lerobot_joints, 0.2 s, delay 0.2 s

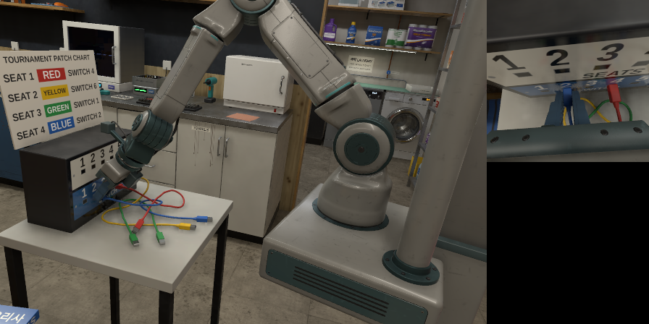R joints -5 41 24 116 55 -22 125, 597 215 68, 58 14 -80, 24 -97 0, 13. Torso joints 544. Base. Camera -46 743 453, 43 -84 -33, -87 -48 10
{"j1.pos": -4.5, "j2.pos": 41.3, "j3.pos": 24.1, "j4.pos": 116.4, "j5.pos": 54.8, "j6.pos": -22.1, "j7.pos": 125.1, "grip.pos": 12, "t1.pos": 544.2, "forward.pos": 0.0, "left.pos": 0.0, "turn_left.pos": 0.0}

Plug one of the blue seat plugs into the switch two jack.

{"j1.pos": -3.7, "j2.pos": 41.1, "j3.pos": 24.9, "j4.pos": 117.0, "j5.pos": 53.6, "j6.pos": -22.4, "j7.pos": 125.9, "grip.pos": 22, "t1.pos": 544.2, "forward.pos": 0.5, "left.pos": 0.0, "turn_left.pos": 0.0}
